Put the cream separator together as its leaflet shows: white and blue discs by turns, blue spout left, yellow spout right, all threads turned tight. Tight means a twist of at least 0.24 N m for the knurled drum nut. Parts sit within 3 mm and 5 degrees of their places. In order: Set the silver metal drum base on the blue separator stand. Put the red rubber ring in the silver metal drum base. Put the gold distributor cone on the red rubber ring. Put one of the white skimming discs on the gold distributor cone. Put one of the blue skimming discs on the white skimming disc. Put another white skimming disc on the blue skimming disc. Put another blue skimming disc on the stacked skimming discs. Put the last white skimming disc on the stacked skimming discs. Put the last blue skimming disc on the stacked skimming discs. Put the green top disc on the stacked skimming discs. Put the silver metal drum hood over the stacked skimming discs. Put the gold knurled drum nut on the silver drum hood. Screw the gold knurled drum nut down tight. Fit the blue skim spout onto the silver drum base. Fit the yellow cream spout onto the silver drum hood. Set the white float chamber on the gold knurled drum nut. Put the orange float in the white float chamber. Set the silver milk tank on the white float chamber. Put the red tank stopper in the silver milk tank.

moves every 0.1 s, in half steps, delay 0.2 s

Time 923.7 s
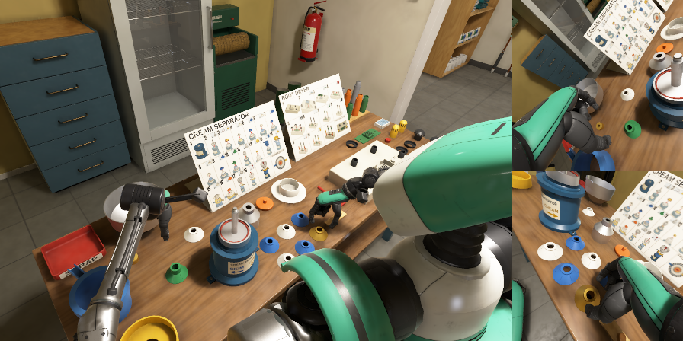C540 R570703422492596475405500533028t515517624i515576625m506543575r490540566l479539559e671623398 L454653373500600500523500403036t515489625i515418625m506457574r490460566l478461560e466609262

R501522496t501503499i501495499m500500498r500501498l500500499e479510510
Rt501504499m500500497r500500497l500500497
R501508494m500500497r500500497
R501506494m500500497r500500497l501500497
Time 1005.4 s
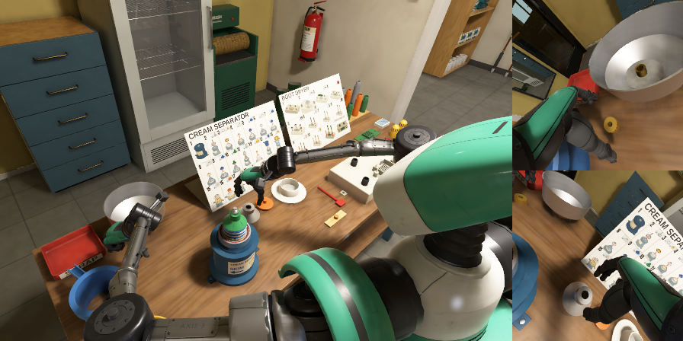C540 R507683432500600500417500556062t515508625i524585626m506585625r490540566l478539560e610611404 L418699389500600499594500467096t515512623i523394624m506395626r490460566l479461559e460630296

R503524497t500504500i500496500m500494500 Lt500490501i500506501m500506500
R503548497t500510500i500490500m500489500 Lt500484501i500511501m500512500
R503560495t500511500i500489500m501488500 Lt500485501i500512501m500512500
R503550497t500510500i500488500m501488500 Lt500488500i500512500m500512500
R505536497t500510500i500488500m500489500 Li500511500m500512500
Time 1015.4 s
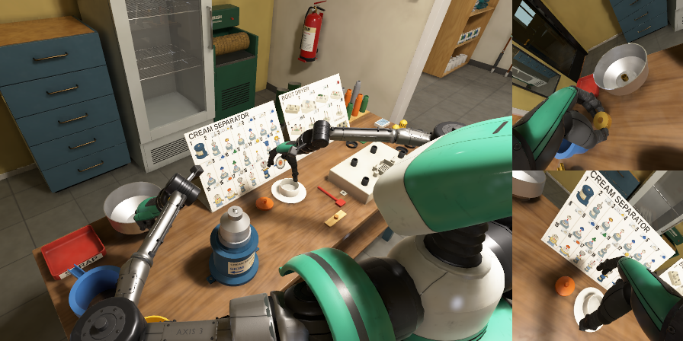C540 R536673456500600500430500571096t515491624i524602625m507602625r490540566l478539559e634609408 L445671388499600500594501467026t516475624i525433625m506435625r490458556l478458551e459624291

R543576563500506500500 L592432500
R535574547502506500500 L594434500
R524566530502506500500 L595436498
R512540511 L593442498e509500578
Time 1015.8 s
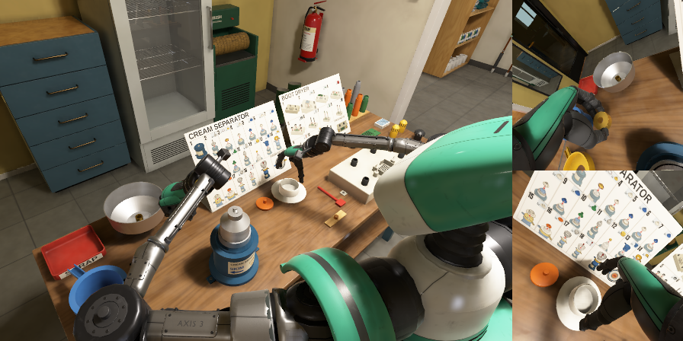C540 R546688470501600499433501574096t515491624i524602625m507602625r490541566l478539559e634618408 L463657388499600500594501467026t516475624i525433625m506435625r490458556l478458551e458623296

L593446498500500498500e510476576
R501500494 L597452499e510444574
L598460499e513418569
L582490498e516432557
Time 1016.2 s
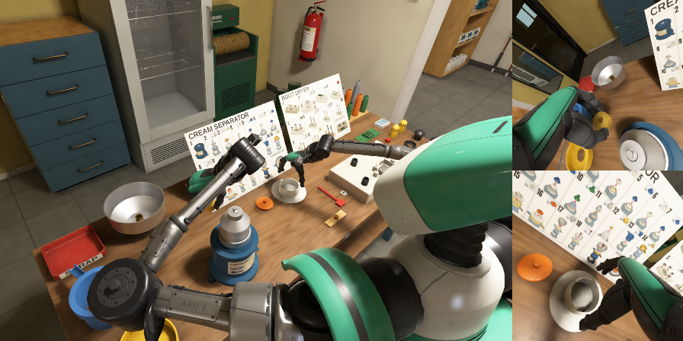C540 R548695474500600499435501576096t515491624i524602625m507602625r490540566l478539559e633623408 L481646388499600500594501467026t516475624i525433625m506435625r490458556l478458551e459621307

L558518497e514462540
L531528497498500498500e510492529
L513514497e508498520
hold
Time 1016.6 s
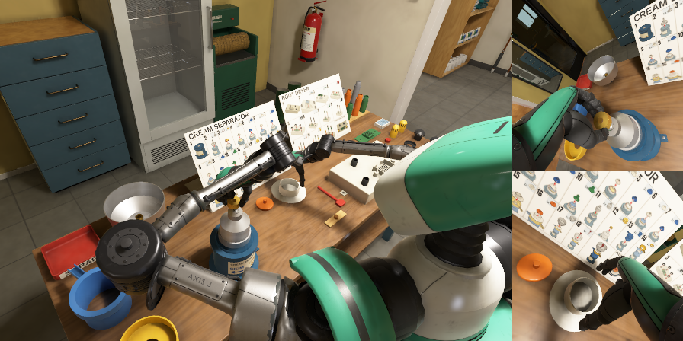C540 R548695474500600500435500576096t515491624i524602625m507602625r490541566l478539559e633623408 L495646388499600500594501467026t516475624i525433625m506435625r490458556l478458551e461609316

hold
R503500495
L501502496i497511497m500506498r500499499
L499502496
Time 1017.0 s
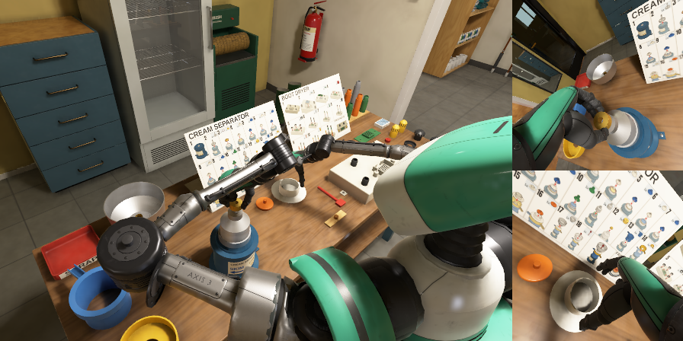C540 R548695474500600500435500576096t515491624i524602625m507602625r490540566l478539559e633623408 L496646388500600500594500467026t516475624i525433625m506435625r490458556l478458551e462608317

L497506493e503494505
L499510494e503490505
L501512496e503490507
L503512497e506492511
hold
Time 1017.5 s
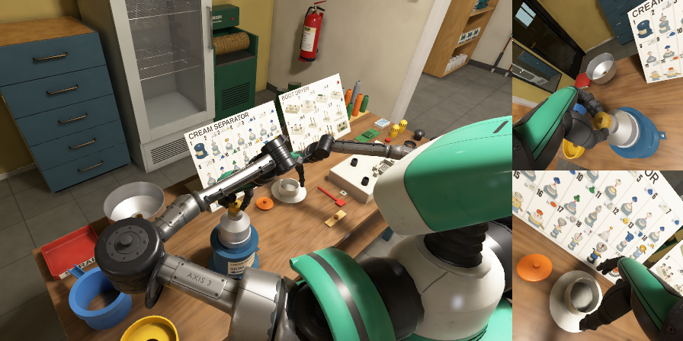C540 R548695474500600500435500576096t515491624i524602625m507602625r490541566l478539559e633623408 L495647388500600500594500467026t516475624i523433625m506435625r490457556l478458551e461607316

hold
hold
Lt501482495
hold
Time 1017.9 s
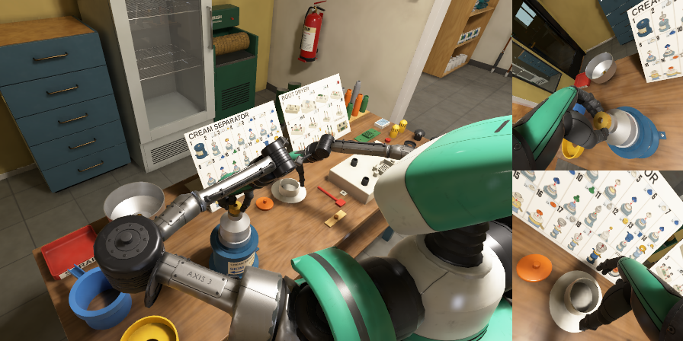C540 R548695474500600500435500576096t515491624i524602625m507602625r490540566l478539559e633623408 L495649388500600500594500467026t516475624i523433625m506435625r490457556l478458551e461606315

L500502498500502500500t501484496
L501502496500536500500t501485497i499510498m500505499
L501502496500580500500t501486497i499509498m500504499
L501502496500610498500t500487497
L501502496502618498500
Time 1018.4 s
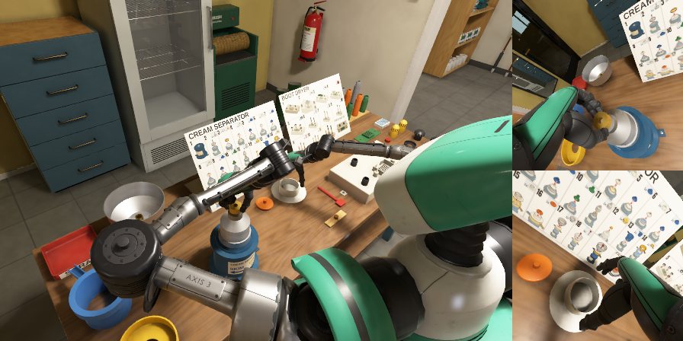C540 R548695474500600500435500576096t515491624i524602625m507602625r490540566l478539559e633623408 L496649388500600499588500453026t516475624i523433626m506435625r490457556l478458551e461606313

L501502496502618498500t500488497
L499502496502618500500i499509498m500504499
L499502496502616498500
L499502496502614498500
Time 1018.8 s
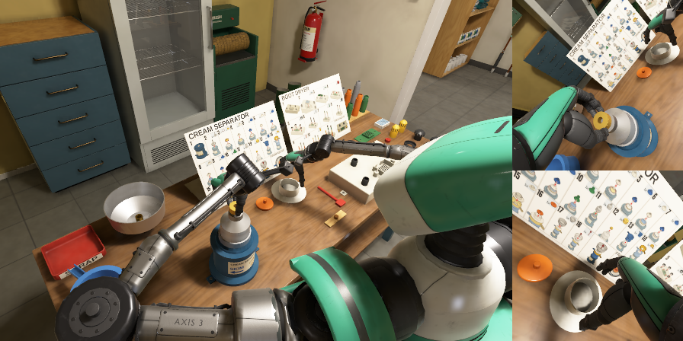C540 R548695474500600500435500576096t515491624i524602625m507602625r490540566l478539559e633623408 L496649388500600499528499404026t516475624i523433626m506435625r490457556l478458551e458610292

L497502497502612498500
L497502497502612498500t500488497e495496552
L498504498500614498500
L500504498500616498500
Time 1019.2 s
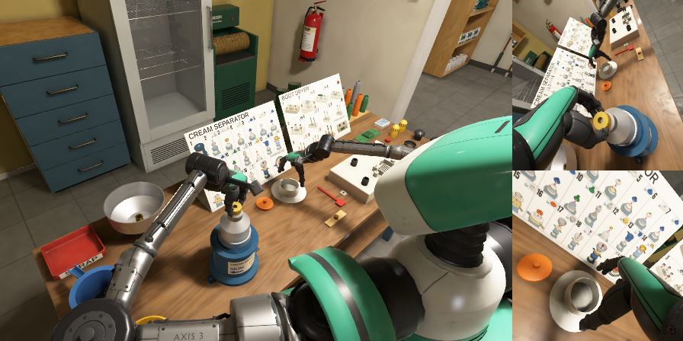C540 R548695474500600500435500576096t515491624i524602625m507602625r490540566l478539559e633623408 L496649388499600499452499412026t516475624i524433626m506435625r490457556l478458551e459612285

L502504498500618498500
L500504498500620498500e511500627
L501504496500620500500
L501504496500618500500
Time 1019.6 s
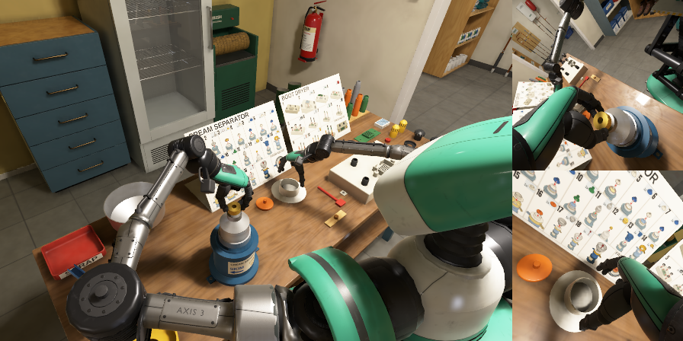C540 R548695474500600500435500576096t515491624i524602625m507602625r490541566l478539559e633623408 L496649388500600501404500474026t515475624i524433626m506435625r490457556l478458551e458612298

L503506497498618502500e537496621
L502504498498620502500
L502504498500592502500e538486588
L503504497498548500500
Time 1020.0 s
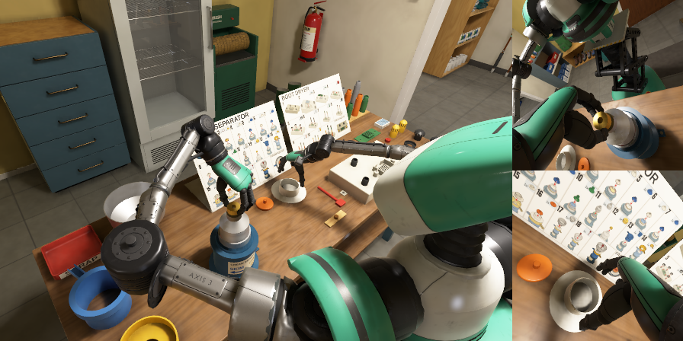C540 R548695474500600500435500576096t515491624i524602625m507602625r490541566l478539559e633623408 L496649388500600501415500552026t515475624i524433626m506435625r490457556l478458551e462611318

hold
hold
L499504496
hold
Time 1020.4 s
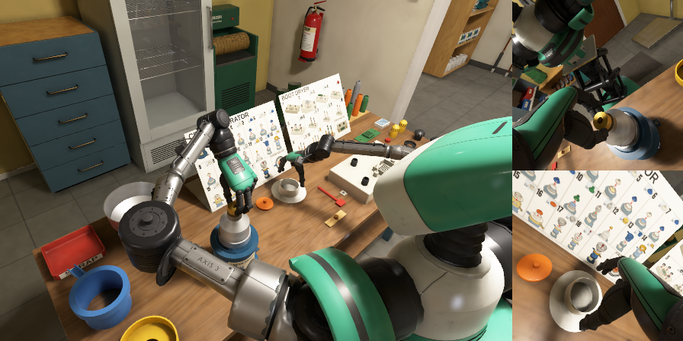C540 R548695474500600500435500576096t515491624i524602625m507602625r490540566l478539559e633623408 L496649388501600500435501576026t515476624i524433626m506435625r490457556l478458551e465609327

L500504498500498502500t501492498i499505498m500502499
L501504496500496502500t500498500i500502500m500501500
L501504496502484500500t500501500i500499500m500499500
L499504496502448500500t500501500i500499500m500498500
L498504498500414500500t500501500i500498500m500498500
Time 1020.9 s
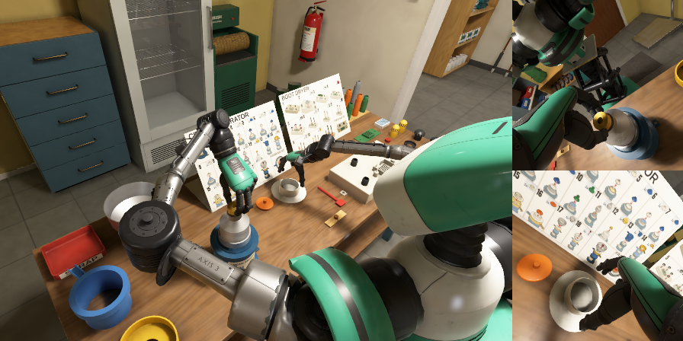C540 R548695474500600500435500576096t515491624i524602625m507602625r490541566l478539559e633623408 L496649388500600500434500575027t515476624i524433626m506434625r490457556l478458551e465609327

L498500498500394500500t501502500i500497500m500498500e479504440
L499498496500390500500t501505500i500492500m500493500r500501502l500500501
L499498496500390498500i500494500m500492500r500501504l500501504
L499500496502390498500t500502500m500493499r500502507l500501503
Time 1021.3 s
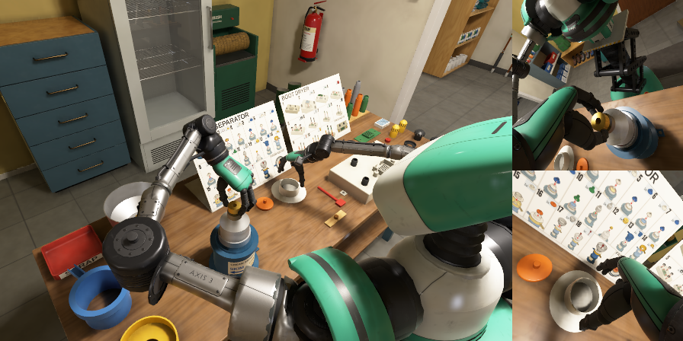C540 R548695474500600500435501576096t515491624i524602625m507602625r490541566l478539559e633623408 L496649388499600500406499535032t514478624i524431626m507431626r490457556l478458551e461610317

L500498498502390500500m500498500l501502505
L500498498502390500500m500501500r500500502l501500503
L501498496502390498500r500500502l500500503
L501498496502390498500r500500502l500500502
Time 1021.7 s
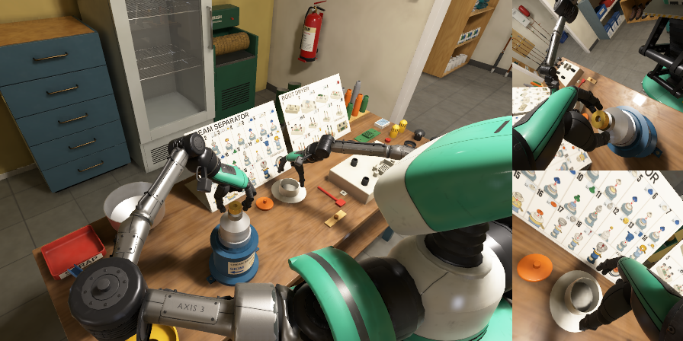C540 R548695474500600500435500576096t515491624i524602625m507602625r490541566l478539559e633623408 L495649388499600499408499461043t515482624i524425626m507423625r490460562l478460555e458611298

L503498497502390498500
L505498497502392500500r500500502
L505500497500392500500l501500501e496490526
L502500498500392500500
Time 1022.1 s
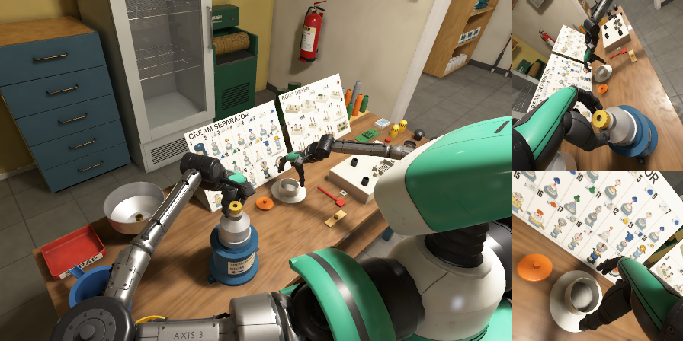C540 R548695474500600500435500576096t515491624i524602625m507602625r490541566l478539559e633623408 L495649388500600499460499408042t515482624i524425626m507425625r490459564l478460558e459612285

L502500500500390502500
L502500498500390502500l500501501e497474604
L502500498500390502500
L500500500500390502500
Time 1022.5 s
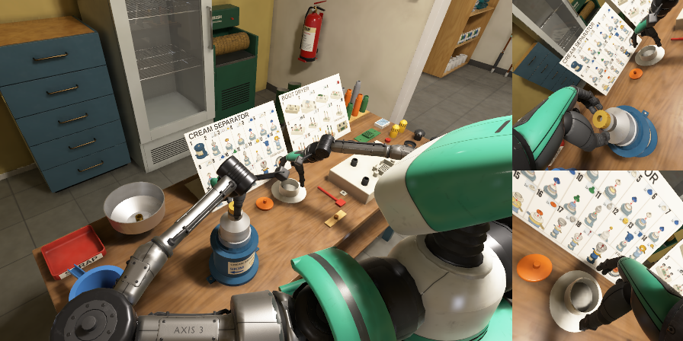C540 R548695474500600500435500576096t515491624i524602625m507602625r490541566l478539559e633623408 L495649388501600499534499406042t515482624i524425626m507425625r490459566l479460559e458610290

L502500500498390502500e524476630
L502500498498390502500e535460620
Re478514497 L503500497497390503500e548434607
Re476506497 L501498496497400503500e553424585
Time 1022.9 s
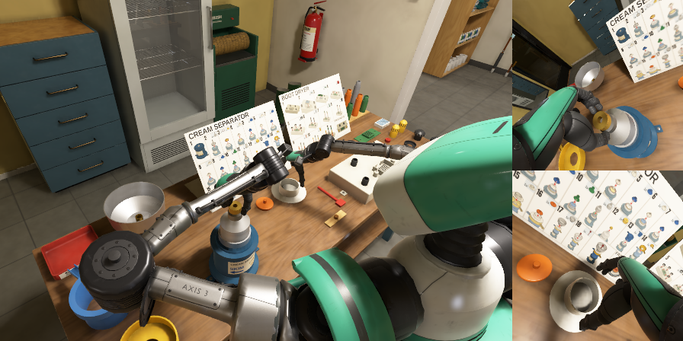C540 R548695474500600500435500576096t515491624i524602625m507602625r490541566l478539559e633623408 L495649388502600500589499455042t515482624i524425626m507425625r490459566l478461560e460605310

L501498496497436503500
L500498498498474502500
hold
hold
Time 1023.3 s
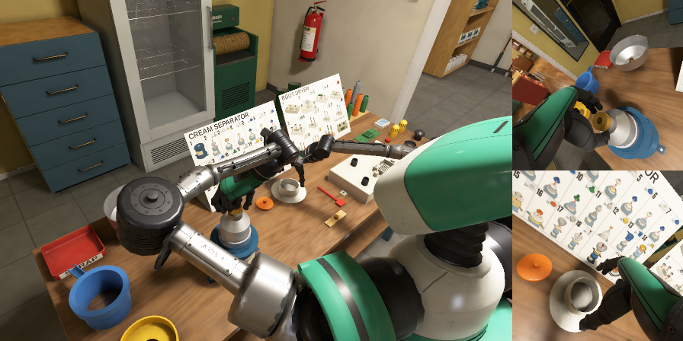C540 R548695474500600500435500576096t515491624i524602625m507602625r490540566l478539559e633622408 L496649388500600500599500517042t515482624i524425626m507425625r490459566l478461560e468593325

L501500496
hold
hold
L501500494
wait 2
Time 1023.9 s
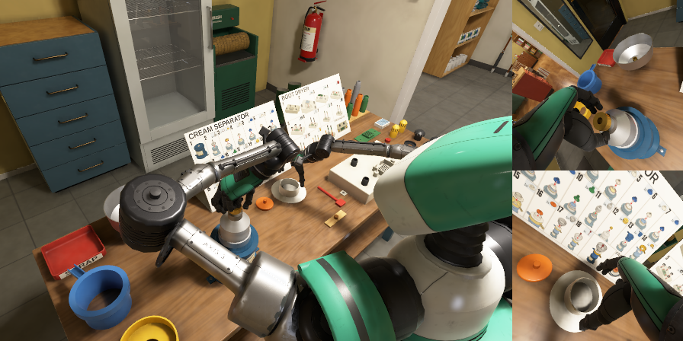C540 R548695474500600500435500576096t515491624i524602625m507602625r490540566l478539559e633622408 L496649388500600500598500519042t515482624i524425626m507425625r490459566l478461560e468593325

hold
L502502498500504500500t500497500i500505500m500503500e507490508
L502502498500508500500t500491500i500510500m500509500e508488508
L500500498500510500500t500488500i500512500m500512500e503492503
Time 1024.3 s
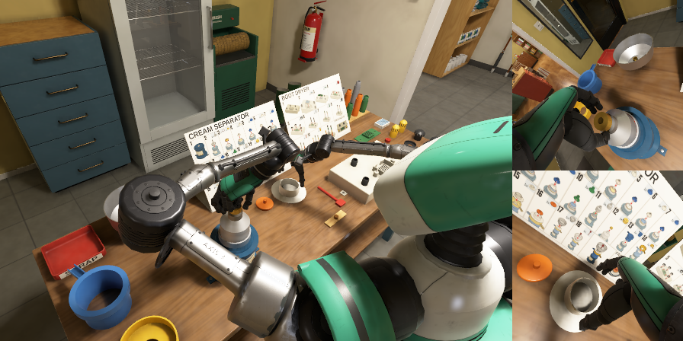C540 R548695474500600500435500576096t515491624i524602625m507602625r490541566l478539559e633622408 L495649387500600500598500518042t515482624i524425626m507425625r490459566l478461560e468593325

L501500496500510500500t500490500i500507500m500505500
L501500496500512500500t500502500i500501499m500505500
L501502496500520498500t500495498i499505498m500501499l501500499
L500502498500554498500t500490497i499508498m500503498r500500498l501500498
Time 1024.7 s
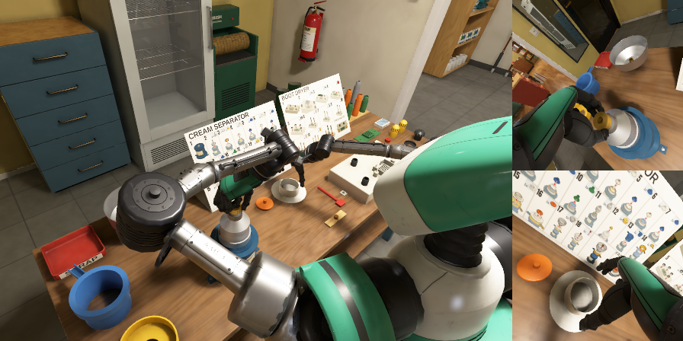C540 R548695474500600500435500576096t515491624i524602625m507602625r490541566l478539559e633622408 L496649388500600499599500512028t515476625i524433627m507434626r490459566l478461560e468591324

L501500496502590500500t500485496i499508498m500503498r500500497l501500497e473514439
L501500494502612500500t500486497i499508498r500500497
L501500494502618500500r500500497l501500497
L501498496502618500500i498509498r500500497
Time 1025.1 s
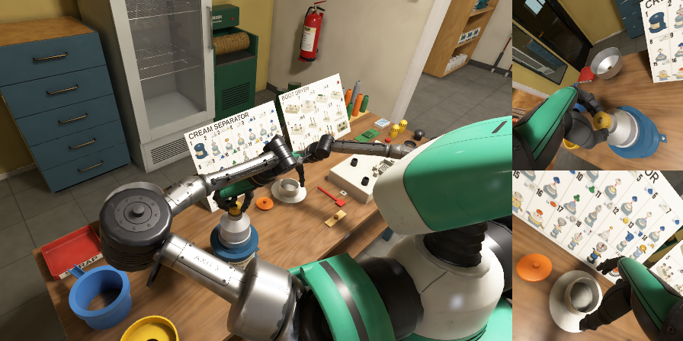C540 R548695474500600500435500576096t515491624i524602625m507602625r490540566l478539559e633622408 L495649388500600499595500469026t516476624i524433626m507435625r490460563l479461558e465592316

L501498496502618498500m499505499l501500498
L501498494502616498500t500488498r500500497l500500498
L501498494502614498500
L499500494502610498500t500489497i499511497r500499497l500499498
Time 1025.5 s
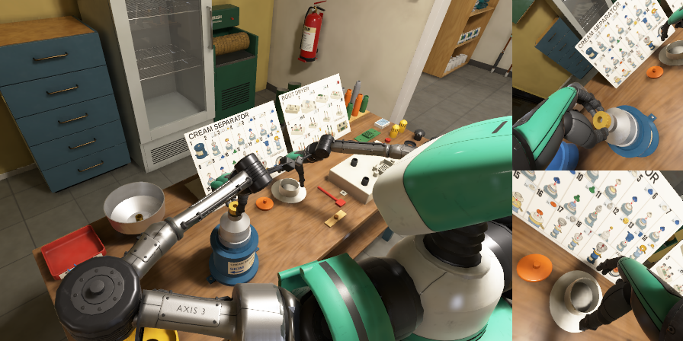C540 R547695474500600500435500576096t515491624i524602625m507602625r490540566l478539559e633622408 L496649388500600499542499409026t516475624i524432626m506434625r490460560l480461555e459602294

L499500496502608498500e500504498
L499500496500606498500
L499500496500606498500t499490498r500499499l500499499
Re478514499 L499500496500608498500e496478573
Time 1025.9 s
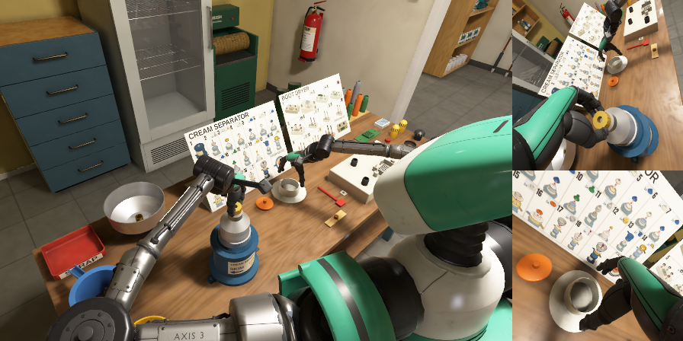C540 R548695474500600500435500576096t515491624i524602625m507602625r490541566l478539559e633622408 L496649388499600500468499405026t516474624i524432626m506434626r490459558l479460552e459609283

L501500496500612498500
L501500496498616498500m501505498r499499499l500499499
L501502496498618498500e510478623
L501502496498618500500
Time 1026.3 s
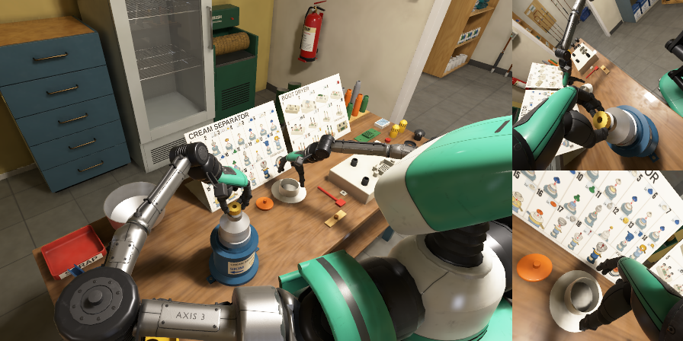C540 R548695474500600500435500576096t515491624i524602625m507602625r490540566l478539559e633622408 L496649388499600501412499453026t515474625i524433626m506434626r490458557l479459552e458606292

L501502494498618500500
L501502494498620500500e538484625
L501502494498618500500
L501502496500594502500t502488497i498509498r500499500e541484593
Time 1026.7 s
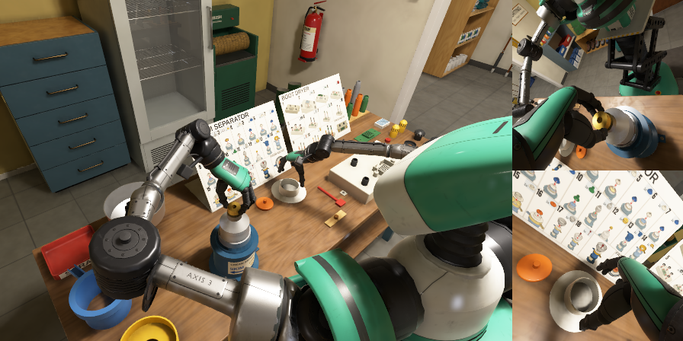C540 R548695474500600500435500576096t515491624i524602625m507602625r490541566l478539559e633622408 L496649388500600501405500532026t514475625i524433626m506434625r490458556l478458551e461603312

L501502496498550502500
hold
hold
L501502496500500500500
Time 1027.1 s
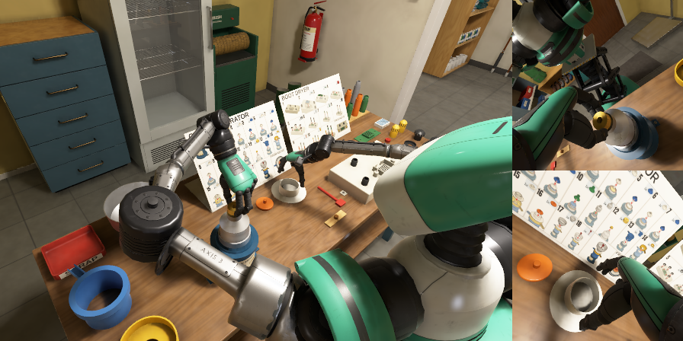C540 R548695474500600500435500576096t515491624i524602625m507602625r490541566l478539559e633622408 L496649388500600500435500576026t514475624i524433626m506434625r490457556l478458551e466599326

L501502496
Lt502491498i499507498m500504499
L501502496500496500500t501497500i500502500m500501500
L501502496500486500500t500501500i500499500m500499500
L499502496500452500500i500499500m500498500
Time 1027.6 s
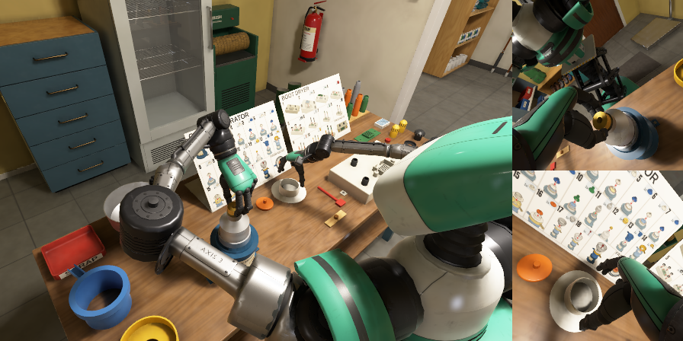C540 R548695474500600500435500576096t515491624i524602625m507602625r490540566l478539559e633622408 L496649388500600500435500576027t514476624i524433626m506434625r490457556l478458551e467599326

L499502496500416500500t500501500i500498500m500498500e482512463
L499500496500394500500t500502500i500497500m500498500
L499498496502390500500t500505500i500493500m500495500r500501501l500501501e477508429
L499498496502390500500i500493499m500493499r500500503
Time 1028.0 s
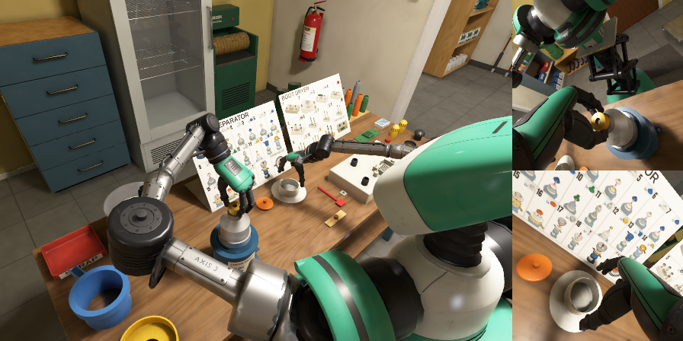C540 R548695474500600500435500576096t515491624i524602625m507602625r490540566l478539559e633622408 L496649388500600500411500545031t514477625i524431626m506431626r490457556l478458551e464601320

L500498498502390500500t501503499i500496499m500493499r500502506l501502505
L501500496500390498500t501501500m500497500r500501504l501501504
L501500496502390498500t501500500m500500501r500503504l501502504
L501498496502390498500r500502503l501501503
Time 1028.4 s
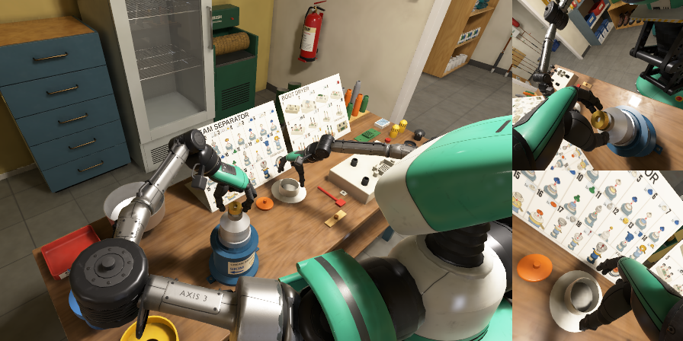C540 R548695474500600500435500576096t515491624i524602625m507602625r490540566l478539559e632622408 L495649388499600499404499472043t514482624i524425625m506423625r490459561l478460554e459603302

L503498497502390500500r500501503
L505498497502394500500m500501500
Re478514499 L505498497502396500500r500499501l500500501e501492496
L505500497502396500500r500499501
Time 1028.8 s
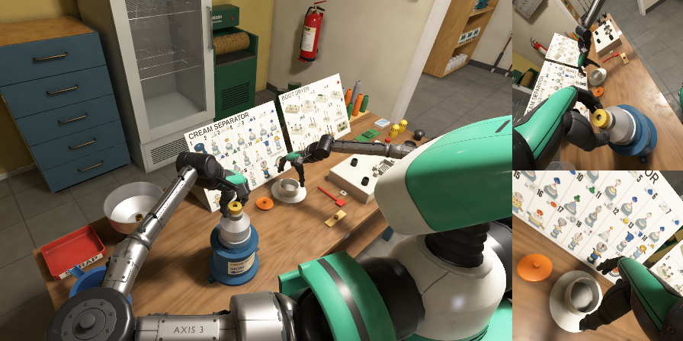C540 R548695474500600500435500576096t515491624i524602625m507602625r490540566l478539559e632622408 L495649387499600499450499413042t515482624i524425625m506424626r490461564l479462558e459608286

L503500497500392500500l500500501
L504500499500392500500r500500501l500499501e499450569
L502500498500392502500
L502500498499390504500
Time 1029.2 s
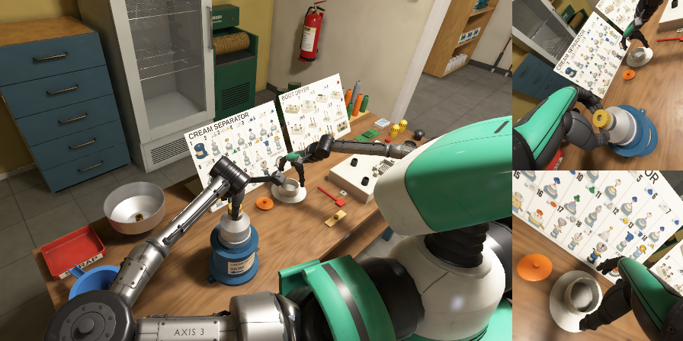C540 R548695474500600500435500576096t515491624i524602625m507602625r490541566l478539559e633622408 L495649387501600499521499402042t515482624i524425625m506425626r490460566l479462559e459607285

L502500498498390502500
L502502498498390502500e533442628
L502502498498390502500
L502502498498390502500e550460618
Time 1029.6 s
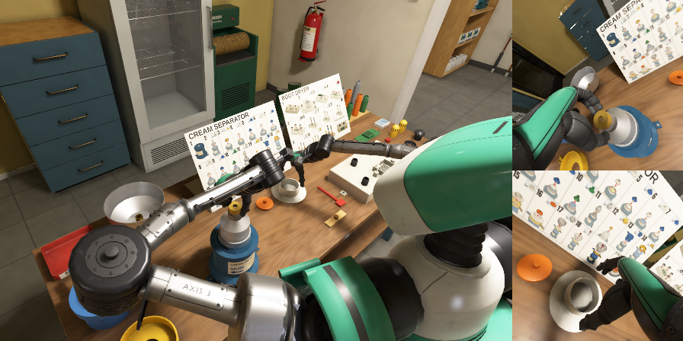C540 R548695474500600500435500576096t515491624i524602625m507602625r490541566l478539559e633622408 L495649388501600500582499443042t515482624i524425625m506425626r490460566l479461559e461596302

L503502497498396502500e554460600
L503500497498428502500
L503498497498468502500
L501500496
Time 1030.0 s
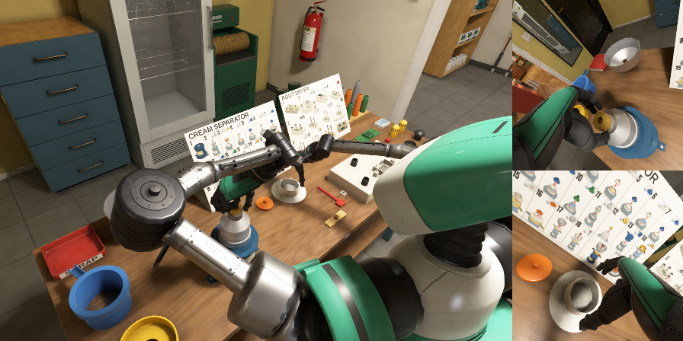C540 R548695474500600500435500576096t515491624i524602625m507602625r490540566l478539559e633622408 L495649388500600501599500512042t515482624i524425625m506425626r490460566l479461560e469587321

hold
hold
hold
L503500497500504500500t500498500i500502500m500503500
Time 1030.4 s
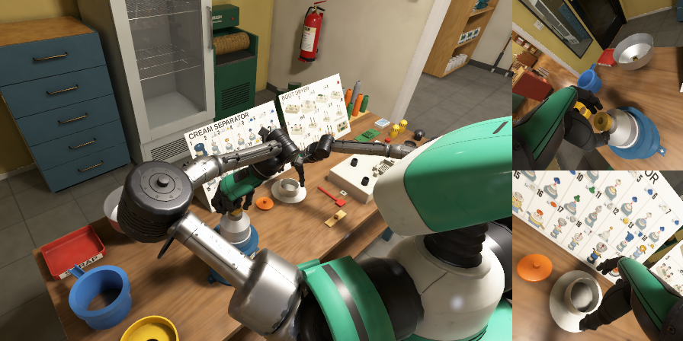C540 R547695474500600500435500576096t515491624i524602625m507602625r490541566l478539559e633622408 L495649388500600500598500519042t515482624i524425625m506425626r490460566l479461560e471585324

L501500496500508500500t500492500i500507500m500509500
L501500496500510500500t500488500i500512500m500512500
L501502496500510500500t500489500i500511500m500506499
L502502498500512500500t500499500i499500500
L500502498500520500500t501495498i499500499m500502499r500500499
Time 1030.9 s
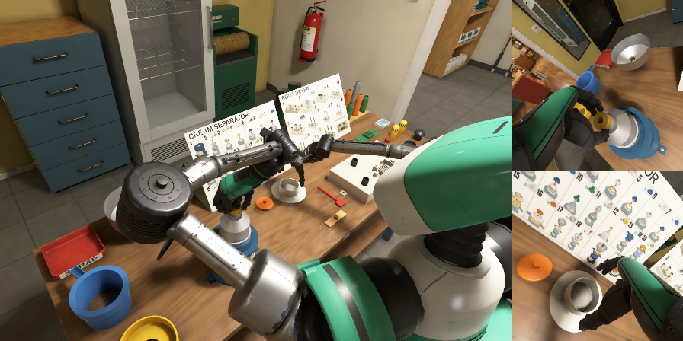C540 R548695474500600500435500576096t515491624i524602625m507602625r490540566l478539559e633622408 L495649388500600500599500515029t515476625i524431625m507433626r490460566l479461560e470585323

L500502498500554500500t501490497i499503499m500504499r500500497l500500497
L501502496500592498500t500487497i499505499m500505499l501500497e471516438
L501500494502614498500t500489497m500505498r500500497
L499500494502618500500t499488497i499507498m500506498r500500497l501499498
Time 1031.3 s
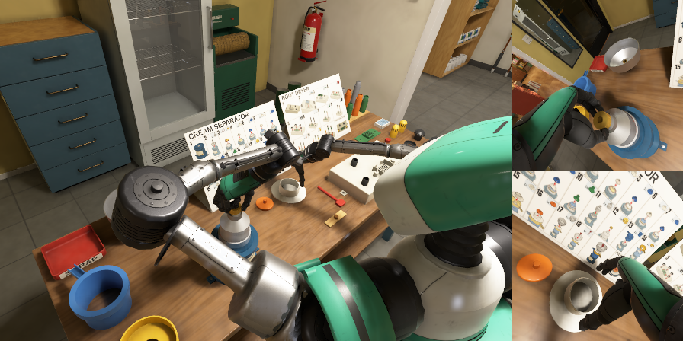C540 R548695474500600500435500576096t515491624i524602625m507602625r490540566l478539559e633622408 L496649388500600499600500496028t516475624i524431625m506434625r490460565l479461559e468586320

L499500496502618500500l501500498
L501500496502616500500r500500497l500500498e478564405
L501500494502614498500r500500497l500500498
L501498494502612498500
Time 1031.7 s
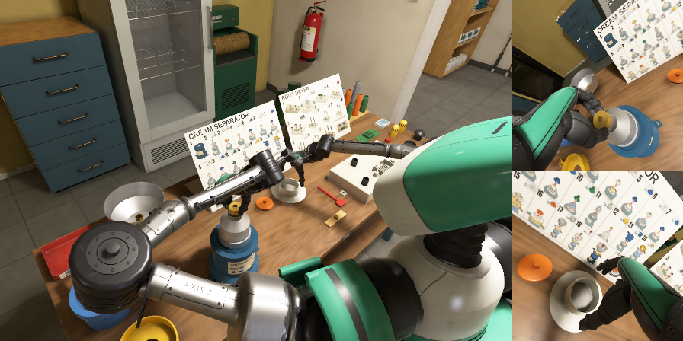C540 R547695474500600500435500576096t515491624i524602625m507602625r490540566l478539559e633622408 L495649388500600499567499426027t516475624i524432625m507434625r490460561l479460555e460596299

L499500496502610498500r500499497l500499498
L499500496502606498500
L499500496500602498500
L499500496500604498500r500499499l500499499
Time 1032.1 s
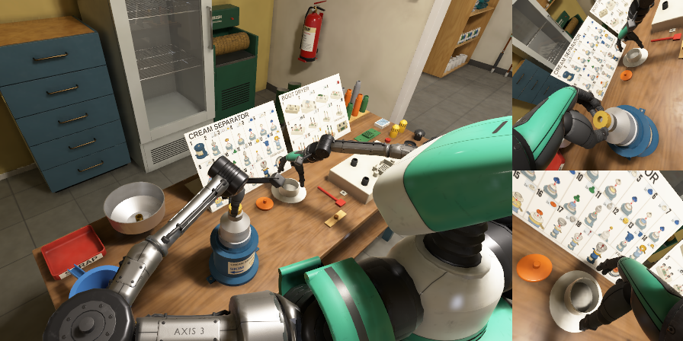C540 R548695474500600500435500576096t515491624i524602625m507602625r490541566l478539559e633622408 L496650388499600499496499400027t516474624i524431625m507434625r490460558l479460553e459607284

L501500496498608498500
L501500496498612498500
L501502496498616498500t498490498r499498499
L501502494498618498500e512476621
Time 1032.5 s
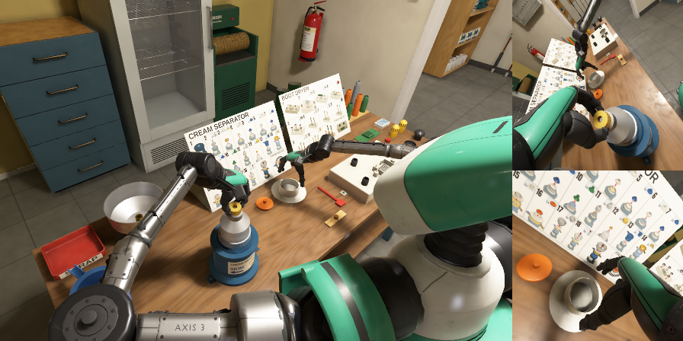C540 R548695474500600500435500576096t515491624i524602625m507602625r490541566l478539559e633622408 L495650388498600500430499428027t516474624i524431625m507433625r490459557l478459551e459606288

L503502495498618498500
L503502495498618500500e529480629
L501502496498618500500
L501502496498618502500t502489498i499506499e545480619
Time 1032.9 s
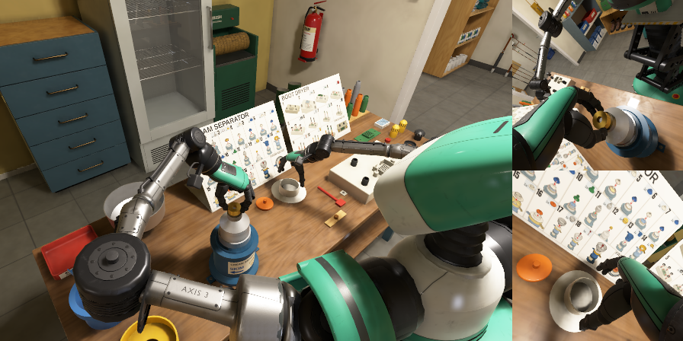C540 R548695474500600500435500576096t515491624i524602625m507602625r490540566l478539559e633622408 L495649388499600501400499500027t513474624i524432625m507433626r490457556l478458551e460602306

L501502496498598500500
L501502494500556500500
hold
hold
